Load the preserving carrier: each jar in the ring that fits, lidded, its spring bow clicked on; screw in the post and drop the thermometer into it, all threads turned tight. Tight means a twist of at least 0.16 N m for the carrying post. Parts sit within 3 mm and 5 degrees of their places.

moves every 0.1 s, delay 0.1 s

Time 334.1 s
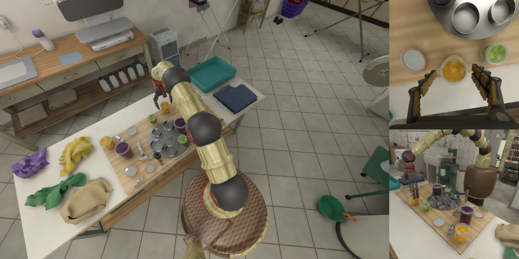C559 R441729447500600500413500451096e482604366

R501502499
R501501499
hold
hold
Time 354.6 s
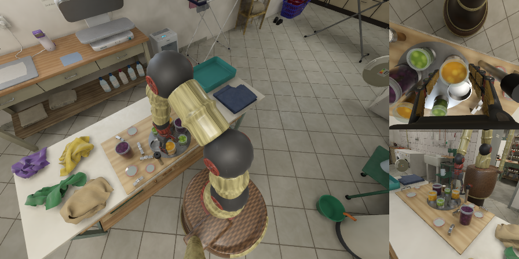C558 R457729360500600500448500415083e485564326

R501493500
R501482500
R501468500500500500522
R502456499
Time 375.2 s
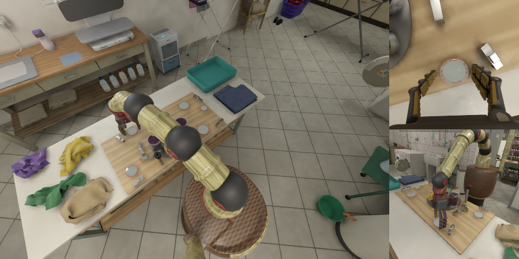C559 R382745399500600500407500464096e448615343

hold
hold
hold
hold
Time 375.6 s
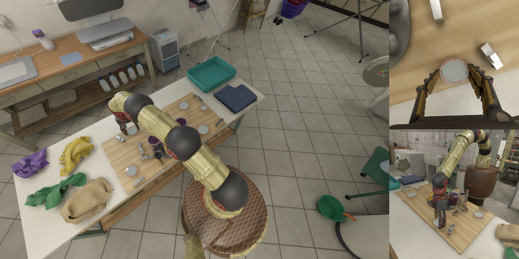C559 R382746399500600500407500464077e448615343

hold
hold
hold
hold
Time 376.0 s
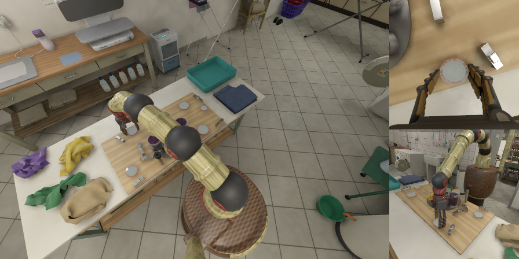C559 R382746399500600500407500464076e448615343

hold
R502498499
R503497499
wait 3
R505488500
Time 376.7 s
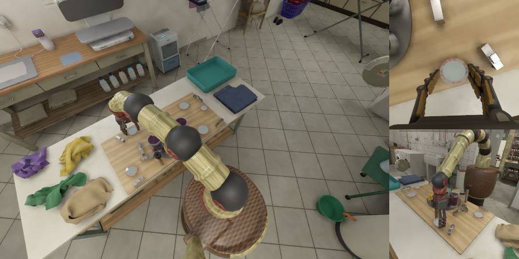C559 R382745399500600500407500464076e448615343

R511478501
R523470504
R535469505
R541468507
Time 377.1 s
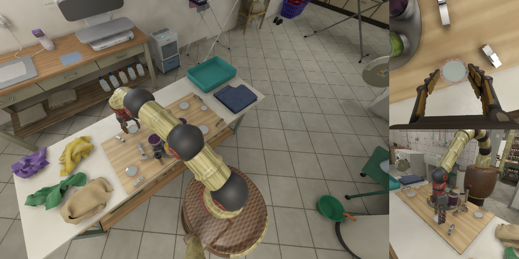C559 R388738400500600501407500464076e452607343

R544469508
R544471508
R545473508
R548478508
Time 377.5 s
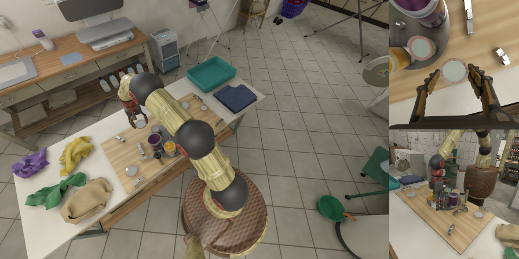C559 R405726403499600501407499464076e463590343

R550484509
R551489509
R552491509
R552494509
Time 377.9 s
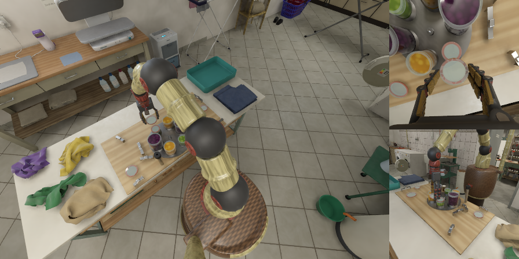C559 R426719407499600500407499464076e475580344

R549497508
R540499506
R528498505
R515498503
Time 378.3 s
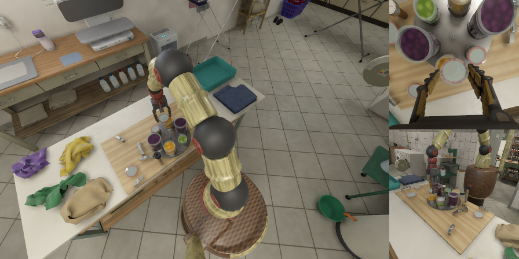C559 R445718411499600500407499464076e485575346

hold
hold
hold
hold
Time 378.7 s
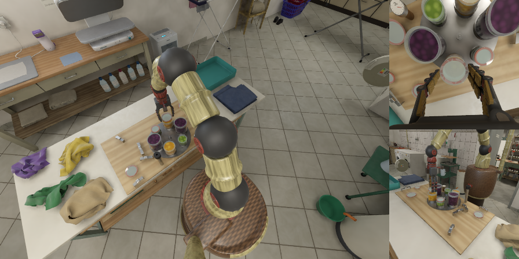C559 R449718412500600500407500464076e487575346

hold
R501505499
R501511500
R501511500
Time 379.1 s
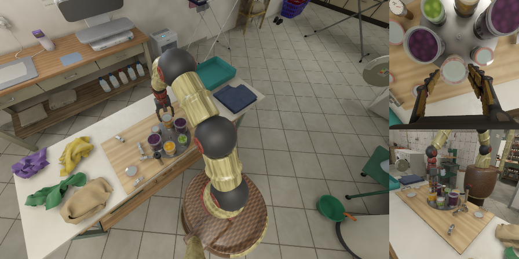C559 R449720412500600500407500464076e486575347

R501506500
R501503499
R501503499
R501502499
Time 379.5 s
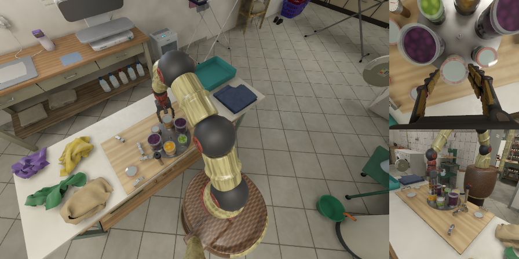C559 R449724411500600500407500464076e486578348

R501501500
R501500500
hold
hold
hold
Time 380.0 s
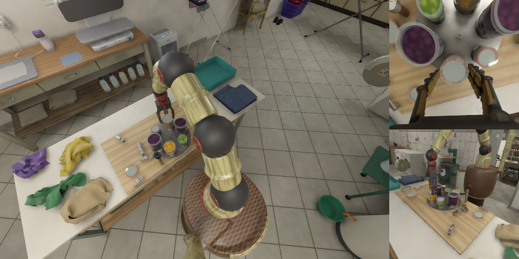C559 R449724412500600500407500464076e485579349

R501500499500500500512
hold
hold
hold
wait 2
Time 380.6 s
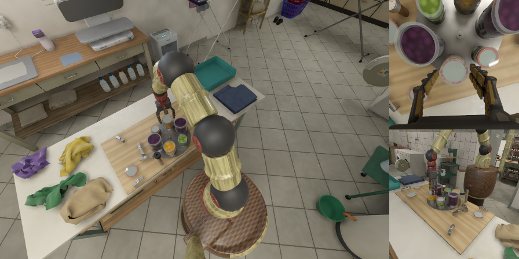C559 R449725412500600500407500464088e485579349

R502493500
R502485502
R505481507500500500522
R509483513
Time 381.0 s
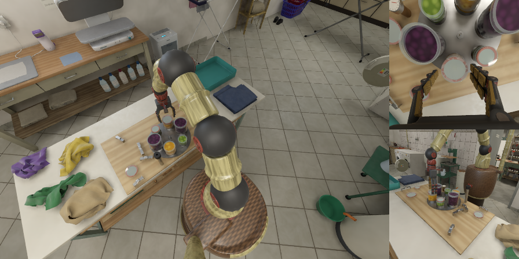C559 R450721413500600500407500464088e486577348

R513489523
R518495533
R522500539
R524504540
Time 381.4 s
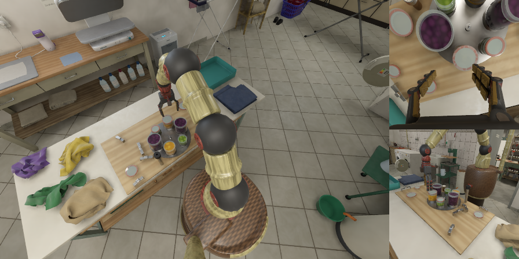C559 R456718424500600500407500464102e490578352

R523509539501500500500
R521517537
R520522535
R520525534
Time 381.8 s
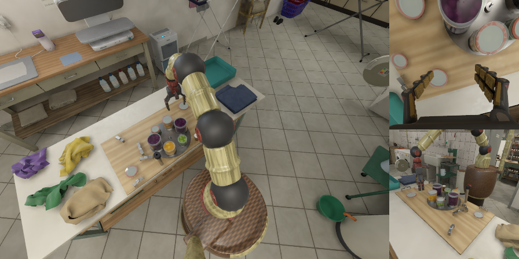C559 R465724441500600500407500464110e494588362

R520525533
R519525533
R516521528
R512517521
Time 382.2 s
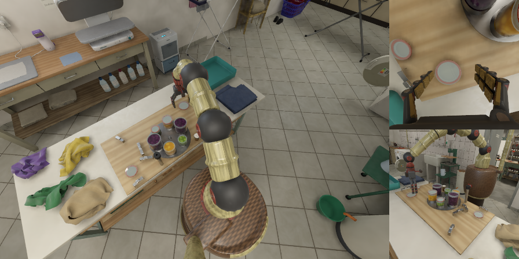C559 R474735456500600499407500464110e498604372

R506509512
R502502503
R500498499
hold
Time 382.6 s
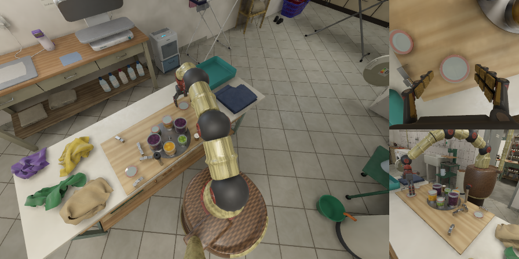C559 R476739461500600500407500464110e500612375

hold
hold
hold
R499498498
R498498498
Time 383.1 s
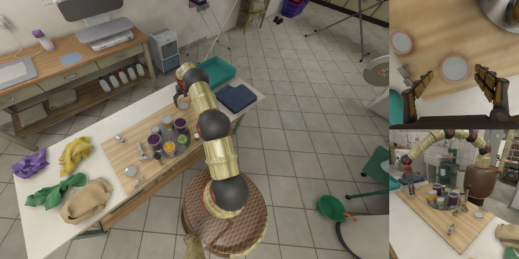C559 R476740461500600500407500464110e500612375

hold
hold
hold
R500503498
R500508499
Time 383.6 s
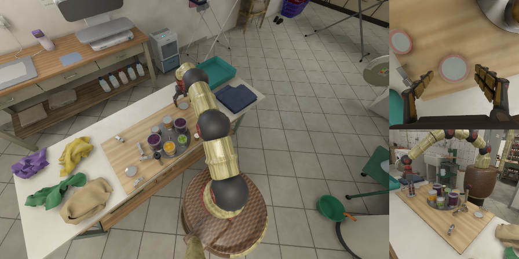C559 R476740461500600500407500464110e500613375

R500511498
R500510498
R500507498
R500503499
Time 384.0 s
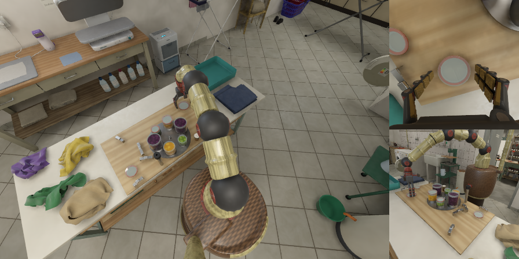C559 R476745461500600500407500464110e500616376

hold
hold
R500498498500500500470
R500499498
hold
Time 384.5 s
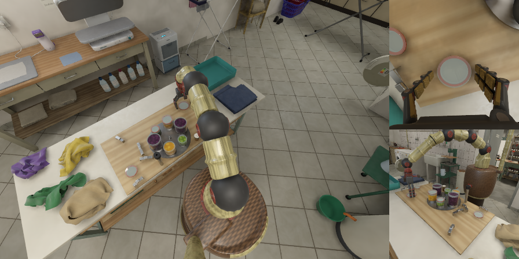C559 R476746461500600500407500464110e499617376

hold
hold
hold
hold
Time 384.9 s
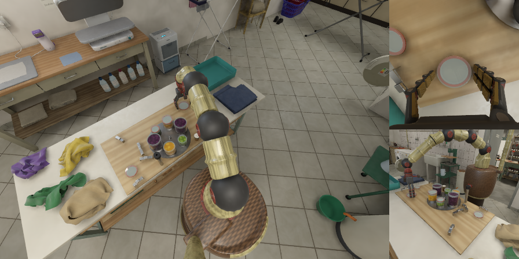C559 R476746461500600500407500464100e499618376

hold
hold
hold
hold
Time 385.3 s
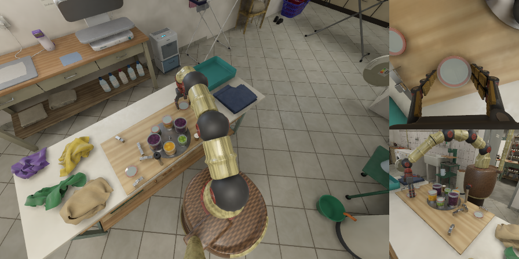C559 R476746461500600500407500464091e499618376

hold
R500489496
R500478492
R499467482
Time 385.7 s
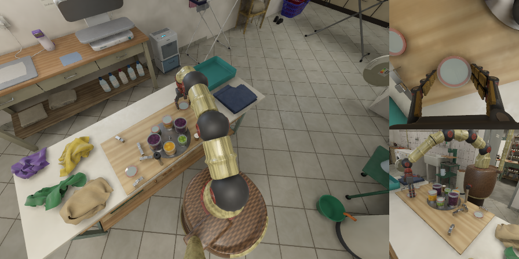C559 R476745460500600500407500464090e500616376

R498463471
R498463464
R498464461
R498465460
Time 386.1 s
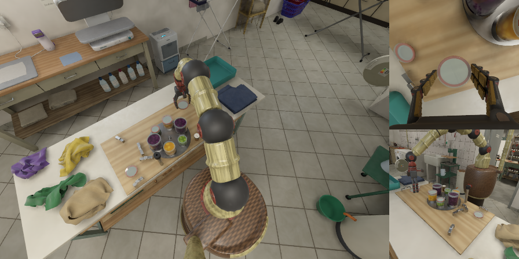C559 R475731450500600501407500464090e500598368

R498465460
R498466460
R498470459
R498479456
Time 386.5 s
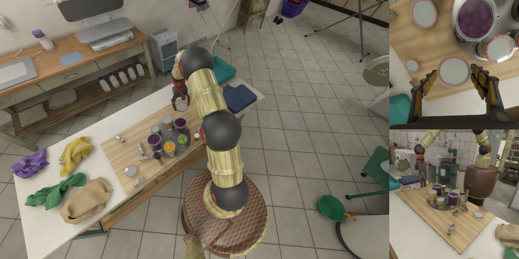C559 R475717433500600501407500464090e500579356

R498489453
R498495452
R498497453
R499499461
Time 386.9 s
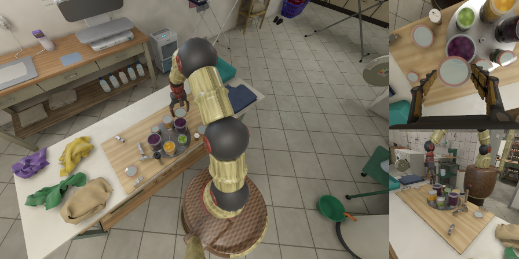C559 R474712414500600501407500464090e500567345

R499501471
R500501485
hold
hold
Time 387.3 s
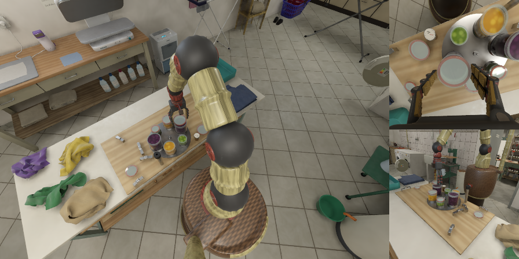C559 R473713402500600501407500464090e500563340

hold
hold
hold
R501498498
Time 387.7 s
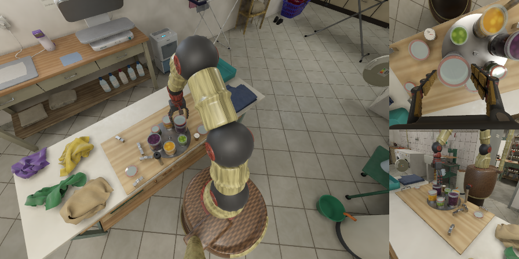C559 R473713402500600500407500464090e500563339

hold
R501498499
hold
hold
R501504500
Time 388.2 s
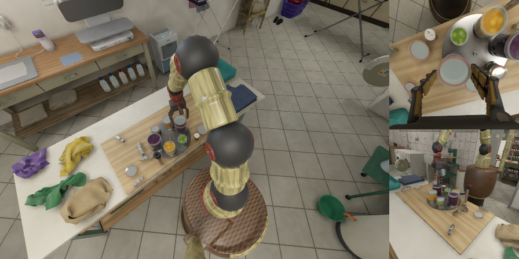C559 R473713402500600500407500464090e500563339

R502509500
R502510499
R501506499
R501504499
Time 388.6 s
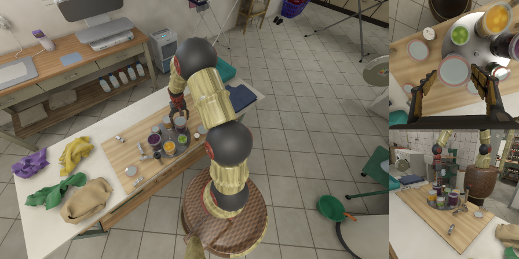C559 R474717402500600500407500464090e500566341

R500503499
R500502498
R501501498
R501500499
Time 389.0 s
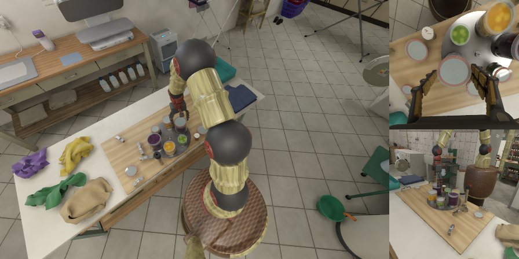C559 R474719402500600500407500464090e499567342

hold
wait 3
R500498499500500500511
hold
hold
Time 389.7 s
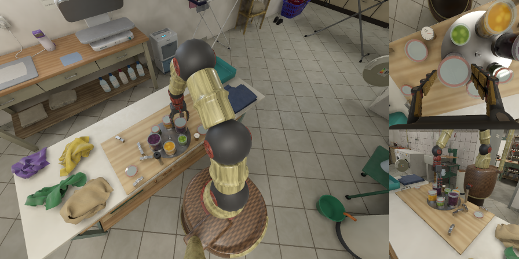C559 R473719402500600500407500464090e499567342

R501498499
hold
hold
R501493500
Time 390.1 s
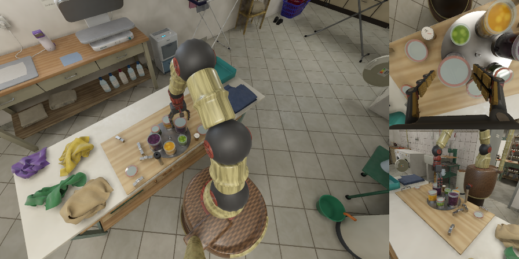C559 R474719402500600500407500464102e499567342

R501482500
R504476503501500500480
R508478507500501500500
R515484517500503500500
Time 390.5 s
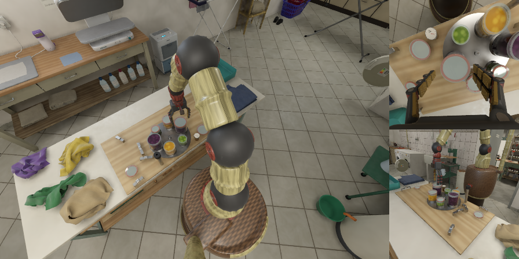C559 R475712403500600501407500464102e501563340

R523491528500504500500
R530497536500505500500
R533499540500506500500
R533504539500506500500
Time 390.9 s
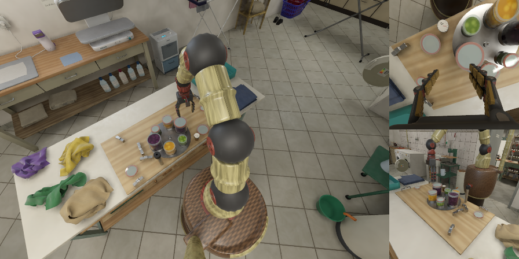C559 R485709416500600500405500470082e506564344

R532511536501505500500
R530519534501505499500
R528525533501505499500
R528529532501505499500
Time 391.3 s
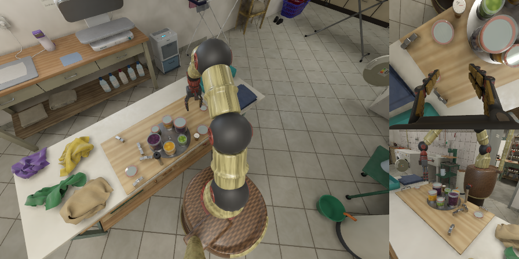C559 R499715432500600500402499478082e512573355

R528530532501504500500
R527529532501504500500
R526529531502505499500
R523526526502504499500
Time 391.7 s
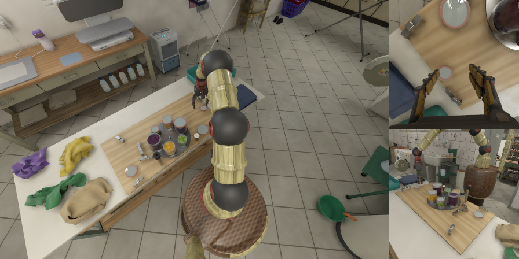C559 R511729446499600499401499485082e518589366

R516521519501503500500
R510513511
R503505503
R500498500502500499500
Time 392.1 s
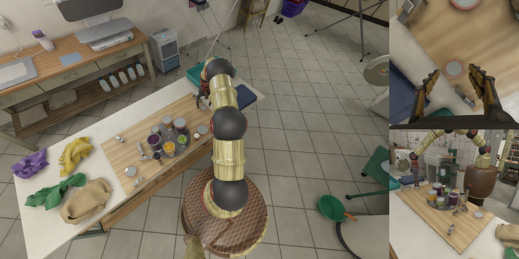C559 R517738454499600499401499489082e522601373

hold
hold
R500504499
R500509499
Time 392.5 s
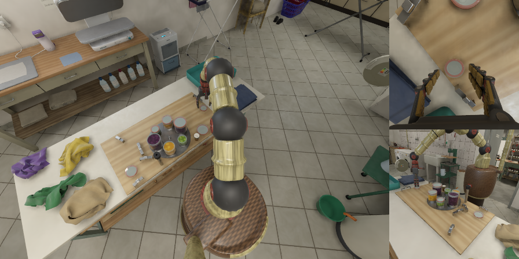C559 R517738455500600501401500489082e522601374

R500512498
R500510499
R500507499
R500505498500500500470
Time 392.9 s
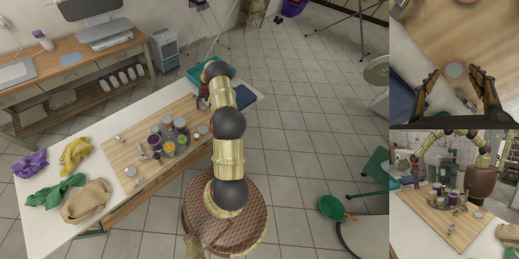C559 R517743454500600500401500489082e522604374

R500502498
R500500499
Re500501506
hold
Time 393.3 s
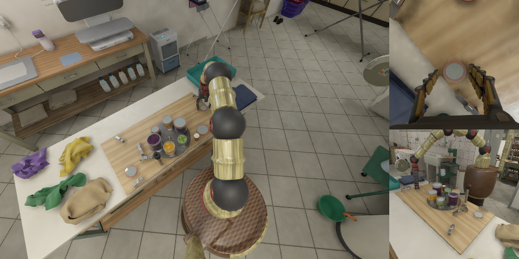C559 R517745454500600500401500489079e522606375

hold
hold
hold
hold
